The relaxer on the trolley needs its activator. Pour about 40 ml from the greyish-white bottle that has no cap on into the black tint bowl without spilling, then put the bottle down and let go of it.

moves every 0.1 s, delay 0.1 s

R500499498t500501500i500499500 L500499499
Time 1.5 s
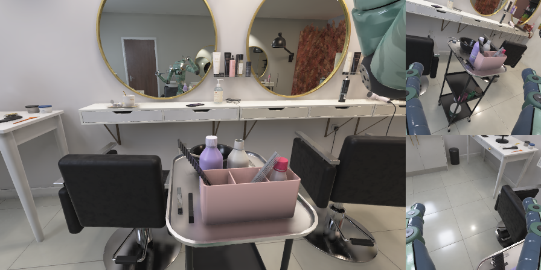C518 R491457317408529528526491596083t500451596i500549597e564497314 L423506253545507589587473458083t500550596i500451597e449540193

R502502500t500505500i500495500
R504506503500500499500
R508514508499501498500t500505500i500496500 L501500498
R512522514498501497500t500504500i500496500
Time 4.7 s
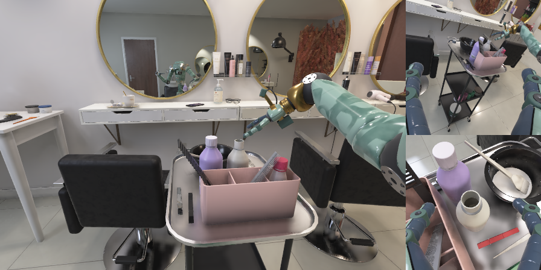C518 R530535368426563525532500595070t500460596i500540597e562523295 L423506253545507589587473458083t500550596i500451597e449540192

hold
R500500499
R499505499
R497512499
R495521500
R494528500
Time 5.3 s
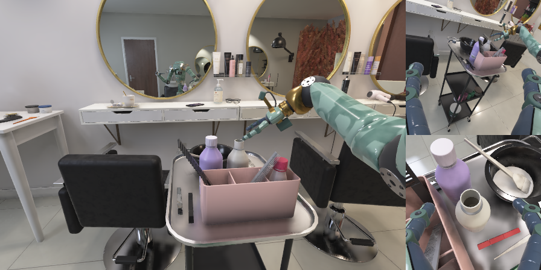C518 R529538368426563525532500595070t500460596i500540597e561524295 L423506253545507589587473458083t500550596i500451597e449540192

R494530501
R494528500t500502500i500499500
R494522500t500509501i500486501
R495517500t500504500i500496500
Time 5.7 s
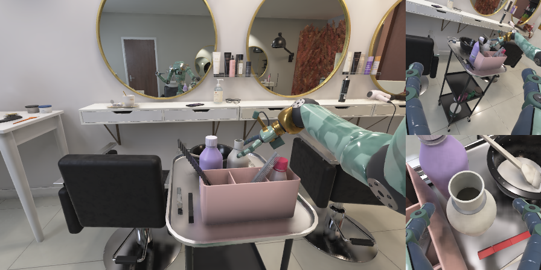C518 R527551368426563525532500595069t500460596i500540597e558527295 L423506253545507589587473458083t500550596i500451597e449540192

R497512498t500511500i500482500
R497508497t500498499i500503499
hold
Ri500505499
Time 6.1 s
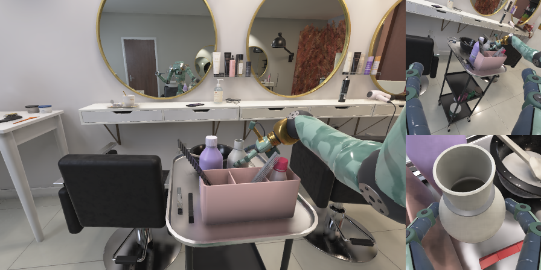C518 R525556368426562525532500595054t500467597i500531597e556528294 L423506253545507589587473458083t500550596i500451597e449540192

Ri500503500
Rt500513500i500488500
Rt500514500
Ri500488500
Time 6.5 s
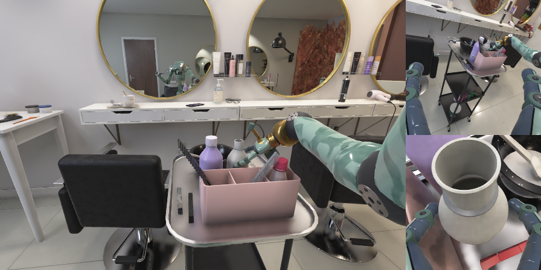C518 R525557368426563525532500595057t500466596i500534597e555528294 L423506253545507589587473458083t500550596i500451597e449540192

Rt500505500i500487499
Rt500522495i500464489
Rt500536486i500450472
Rt500539483i500449467
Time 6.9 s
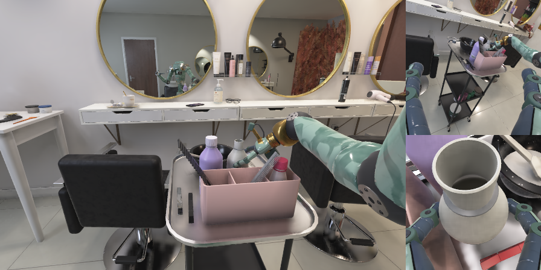C518 R525557368426563525532500595051t500469597i500531597e556528294 L423506253545507589587473458083t500550596i500451597e449540192

Rt500540481i500449465
hold
Ri500449464
hold
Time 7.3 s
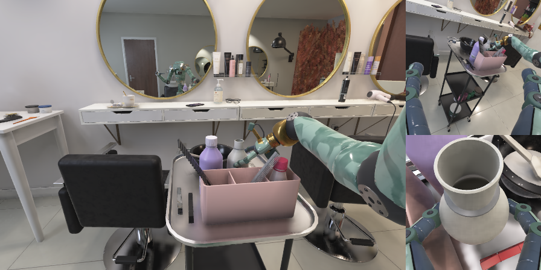C518 R525557368426563525532500595050t500470596i500531597e556528294 L423506253545507589587473458083t500550596i500451597e449540192

R500496499
R500491499
R500481501501500499500
R500470505503501498500
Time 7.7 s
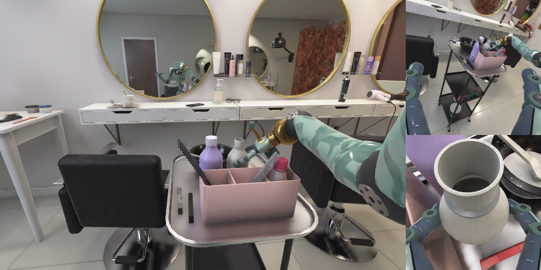C518 R522556364426563525532500595049t500471596i500531597e553528290 L420506249545507589587473458083t500550596i500451597e447540188

R499462512506501497500
R497459519509502495500
R496463526511503494500
R496473532513503492500
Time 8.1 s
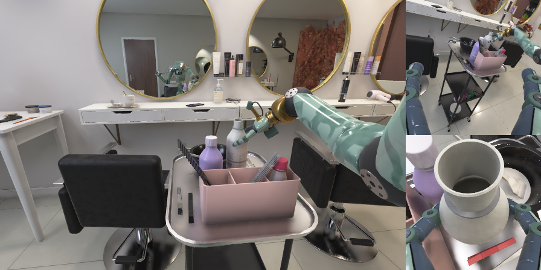C518 R524542374430564531533491594049t500470596i500531597e558524298 L423506253545507589587473458083t500550596i500451597e449540192

R496483534515504490500
R496490535516504490500
R496496534516504490500
R497500532516504489500
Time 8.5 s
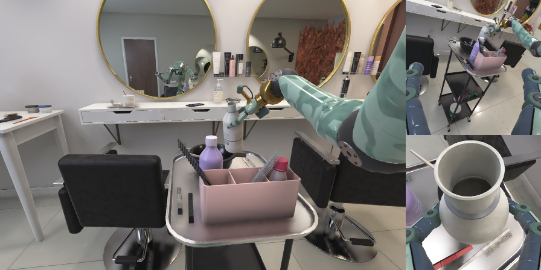C518 R520534385440565548535467588049t500470596i500531597e552518302 L420506249545507589587473458083t500550596i500451597e447540188

R497504529516504488500
R497506527515504488500
R497508525515504489500
R498510522515504489500
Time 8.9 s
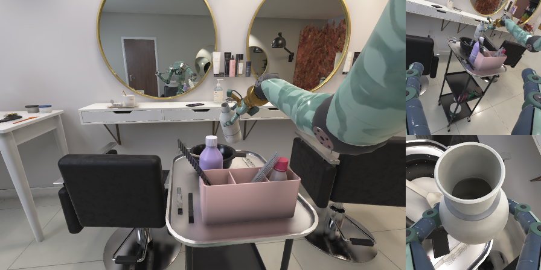C518 R519536399454561565532443576049t500470596i500531597e546515308 L421506249545507589587473458083t500550596i500451597e447540188

R499511519515504488500
R499511515515505487500
R500511511514505487500
R501511507514504487500
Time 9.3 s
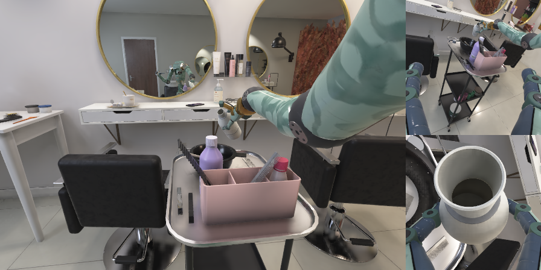C518 R518541408469552580524423559049t500470596i500531597e539515311 L421506249545507589587473458083t500550596i500451597e447540188

R501510503514503487500
R501510500514503488500
R502508498513503489500
R501506498511502490500
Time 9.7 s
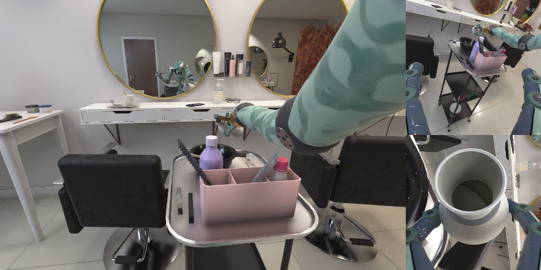C518 R519546411482539590511410542049t500470596i500530597e534517310 L421506249545507589587473458083t500550596i500451597e447540188

R500505498508501491500
R500503498507500493500
R501502498505500495500
R501501498503500497500
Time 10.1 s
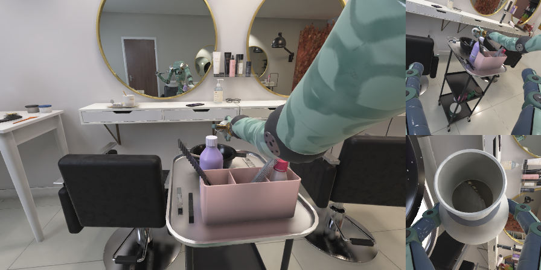C518 R519548411488529595500404529049t500470596i500530597e531520309 L421506249545507589587473458083t500550596i500451597e447540188

R500499498502500498500
hold
hold
hold
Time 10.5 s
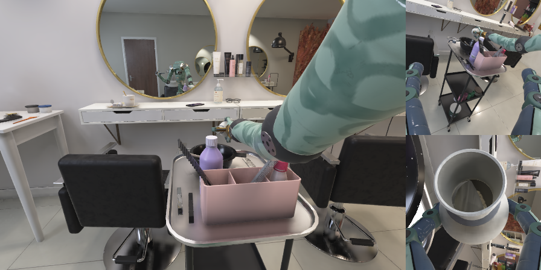C518 R519549411488527596496404526049t500470596i500530597e530520309 L421506249545507589587473458083t500550596i500451597e447540188

hold
hold
hold
hold
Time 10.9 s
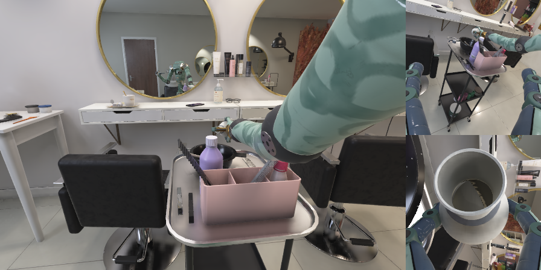C518 R519549411488527596497404526049t500470596i500530597e530520309 L421506249545507589587473458083t500550596i500451597e447540188

hold
hold
hold
hold
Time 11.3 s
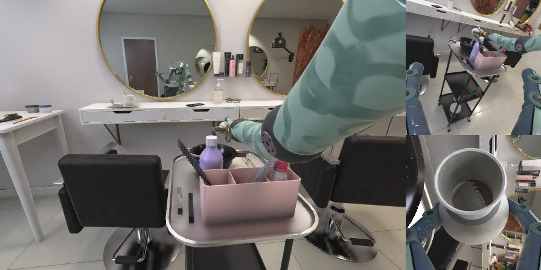C518 R519549411488527596497404526049t500470596i500530597e530520309 L421506249545507589587473458083t500550596i500451597e447540188

R499497500503500498500
R496496501505500496500
R496496500506500494500
R498495498506500494500
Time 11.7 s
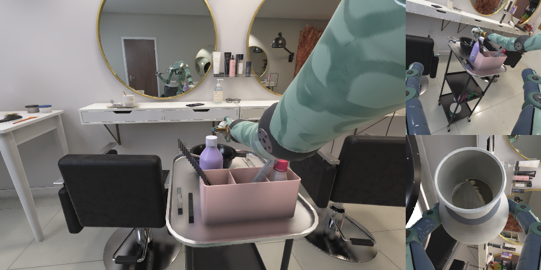C518 R518549412489524597494403523049t500470596i500530597e528519310 L421506249545507589587473458083t500550596i500451597e447540188

R500495498505500495500
R501495498504500496500
R500496498503500497500
R500497498502500498500
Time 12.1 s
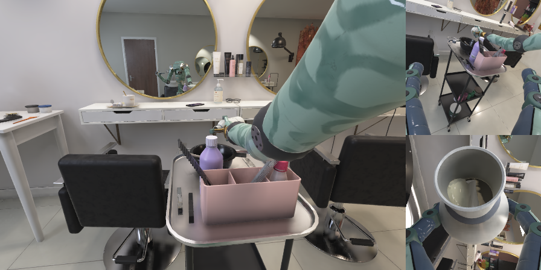C518 R518548412491518598487402517049t500470596i500530597e526519310 L421506249545507589587473458083t500550596i500451597e447540188

R500497498502500499500
hold
hold
hold
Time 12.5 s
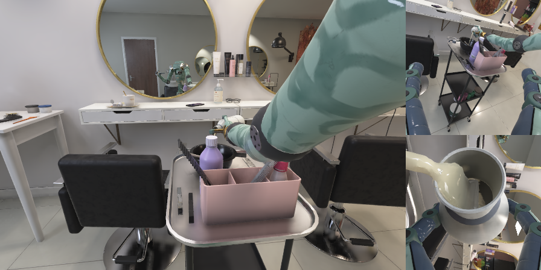C518 R518547412491516598485402514049t500470596i500530597e526519310 L421506249545507589587473458083t500550596i500451597e447540188

R500498497501500499500
R500497498
R500497498
hold
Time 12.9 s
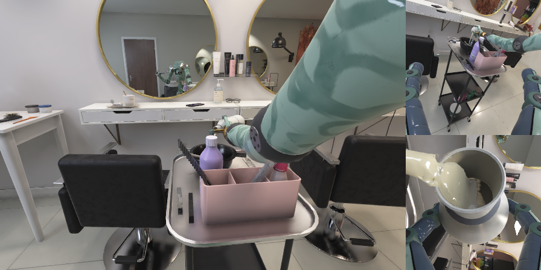C518 R518547412491515598484402514049t500470596i500530597e526520310 L421506249545507589587473458083t500550596i500451597e447540188

hold
R500498498501500499500
hold
hold
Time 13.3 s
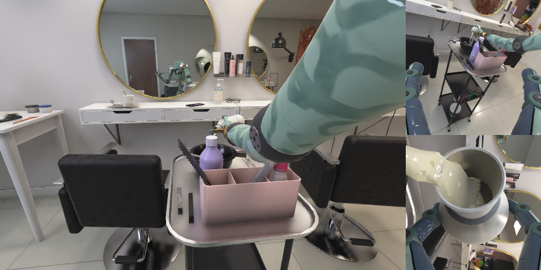C518 R518547412491515598484402513049t500470596i500530597e526520310 L421506249545507589587473458083t500550596i500451597e447540188

hold
hold
R501497498501500499500
hold
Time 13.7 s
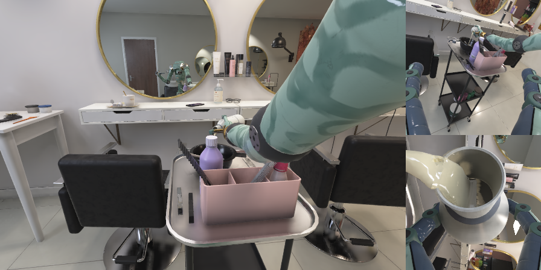C518 R518547412491515599483402513049t500470596i500530597e526520310 L421506249545507589587473458083t500550596i500451597e447540188

hold
hold
hold
R500498498501500499500
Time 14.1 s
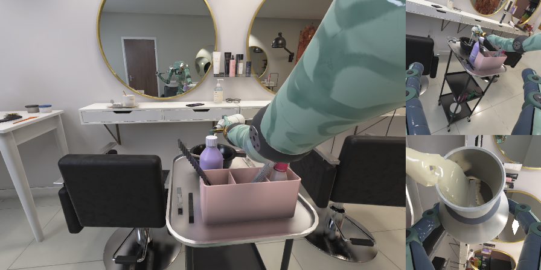C518 R518547412491514599482402513049t500470596i500530597e526520309 L421506249545507589587473458083t500550596i500451597e447540188

hold
hold
hold
R500498497501500500500
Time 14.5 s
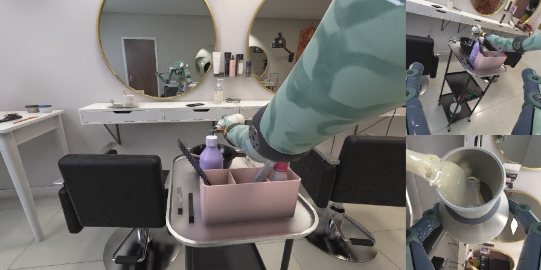C518 R518547412491514599482402512049t500470596i500530597e525520310 L421506249545507589587473458083t500550596i500451597e447540188

hold
hold
hold
R500498499499500501500
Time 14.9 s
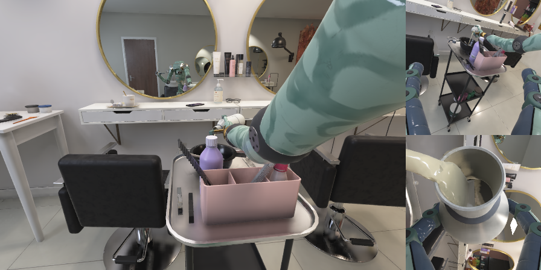C518 R518547412491513599482402511049t500470596i500530597e525520309 L421506249545507589587473458083t500550596i500451597e447540188

R501499499497501503500
R501500498494500506500
R501501498492500508500
R503500498490500511500
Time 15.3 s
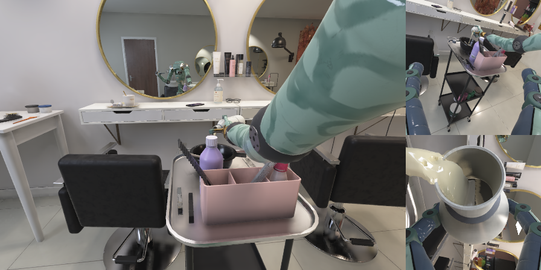C518 R518547412491517598486402516049t500470596i500530597e526520309 L421506249545507589587473458083t500550596i500451597e447540188

R504497497488500513500
R503494496487499513500
R502491496487499513500
R501489497487498512500
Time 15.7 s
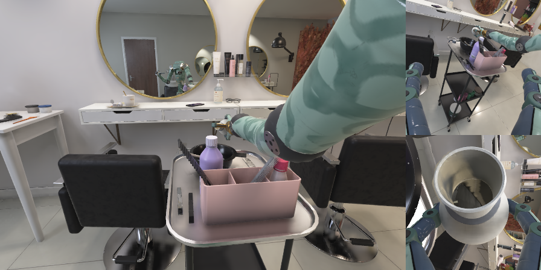C518 R519547411486532594503406533049t500470596i500530597e532519309 L421506249545507589587473458083t500550596i500451597e447540188

R499488497487497512500
R499487495487496512500
R500486492487496512500
R500485487487496512500
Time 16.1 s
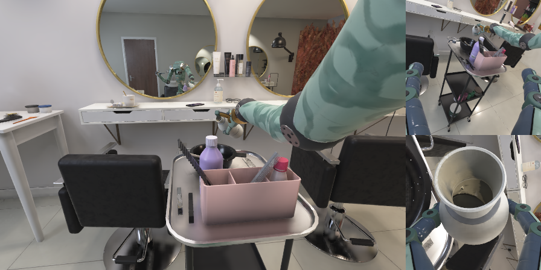C518 R519543410476546585518416551049t500470596i500530597e537515311 L421506249545507589587473458083t500550596i500451597e447540188

R500486484487496512500
R502486480487496512500
R502486477486496512500
R502487474486496511500
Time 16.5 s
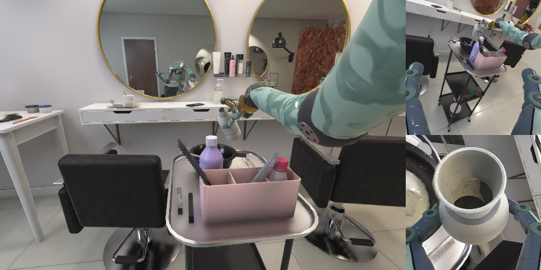C518 R518538404462557573529432568049t500470596i500530597e544514310 L421506249545507589587473458083t500550596i500451597e447540188

R503488472486496511500e519499492
R504491470486496511500
R504494468486496511500
R504497465486496510500
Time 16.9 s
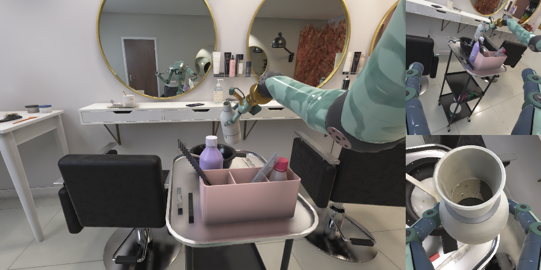C518 R519534393448563557534454582049t500470596i500531597e552515306 L421506249545507589587473458083t500550596i500451597e447540188

R504500464485496510500
R505506463485496510500
R505514464486497509500
R504523467487497507500
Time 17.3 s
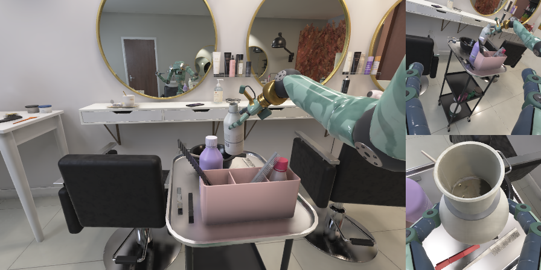C518 R521535378435565540534478591049t500470596i500531597e557518299 L420506249545507589587473458083t500550596i500451597e447540188

R504530472489497505500
R503533480491498503500
R502533487494499500500
R501527493496499498500
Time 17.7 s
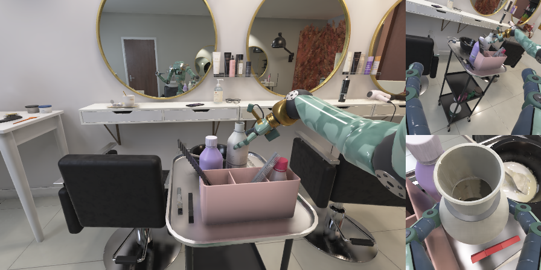C518 R525547370429565527532496595049t500470596i500531597e560524296 L423506253545507589587473458083t500550596i500451597e449540192

R501519496
R501510498
R501504499
hold
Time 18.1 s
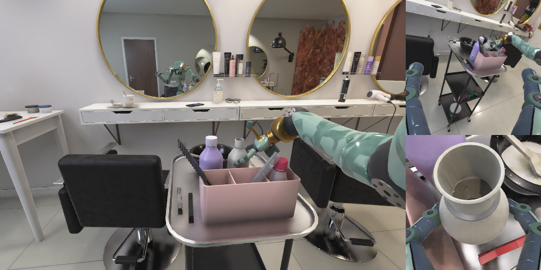C518 R522556365430567523531500595049t500471596i500531597e556526291 L420506249545507589587473458083t500550596i500451597e447540188

R500499499
hold
hold
hold
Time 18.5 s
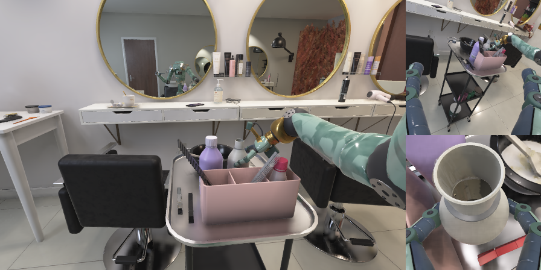C518 R525557369430567524531499595049t500471596i500531597e559526296 L423506253545507589587473458083t500550596i500451597e449540192

hold
R500500499
hold
hold
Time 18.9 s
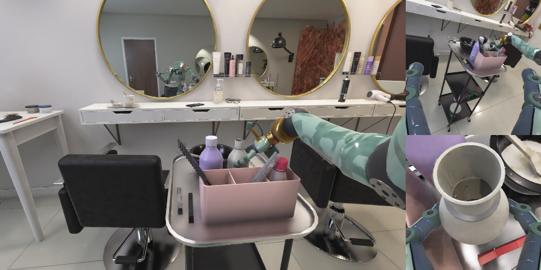C518 R525557369430567524531499595049t500471596i500531597e559526296 L423506253545507589587473458083t500550596i500451597e449540192

Rt500532489i500455478
Rt500512499i500482498
Rt500499500i500501500
Rt500497500i500503500
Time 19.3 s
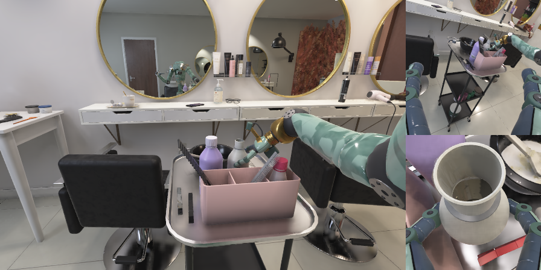C518 R525557369430567524531499595050t500470596i500531597e559526296 L423506253545507589587473458083t500550596i500451597e449540192

Rt500495500i500504500
Rt500494500i500505500
Ri500503500
Rt500498500i500501500
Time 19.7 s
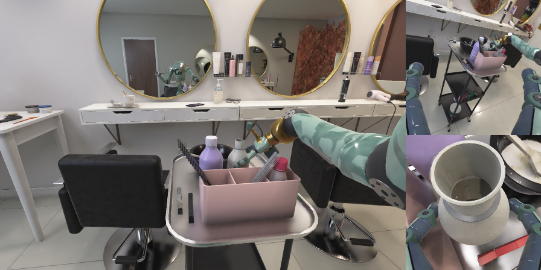C518 R525557369430567524531499595060t500465596i500536597e559526296 L423506253545507589587473458083t500550596i500451597e449540192

R500498499t500496500i500503500
R501493498
R503485498i500503500
R506473497
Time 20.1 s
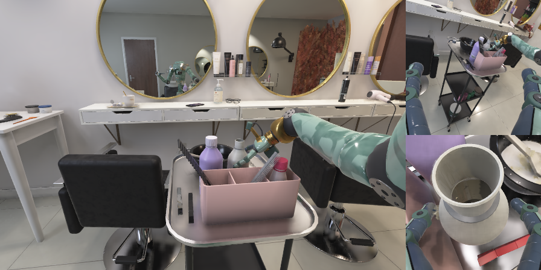C518 R525556369430567524531499595068t500460596i500539597e559525296 L423506253545507589587473458083t500550596i500451597e449540192

R508462496
R509454495
R510451495
R508459495
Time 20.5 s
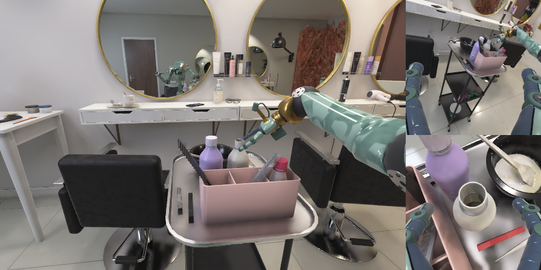C518 R528542368430567524531499595070t500459596i500540597e564522295 L423506253545507589587473458083t500550596i500451597e449540192

R506470496
R503483498
hold
hold
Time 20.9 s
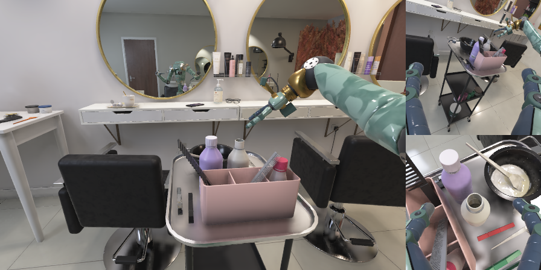C518 R531529367430567524531499595070t500459596i500540597e567518297 L423506253545507589587473458083t500550596i500451597e449540192

hold
hold
hold
hold
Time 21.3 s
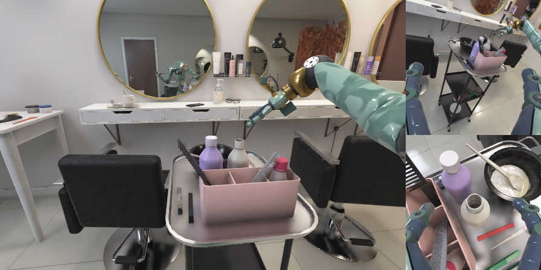C518 R531529367430567524531499595070t500459596i500540597e567518297 L423506253545507589587473458083t500550596i500451597e449540192

hold
hold
hold
hold
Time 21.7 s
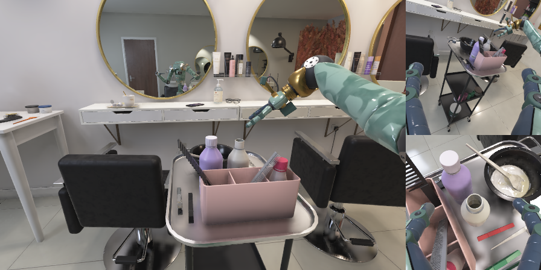C518 R531529367430567524531499595070t500459596i500540597e567518297 L423506253545507589587473458083t500550596i500451597e449540192

hold
hold
hold
hold
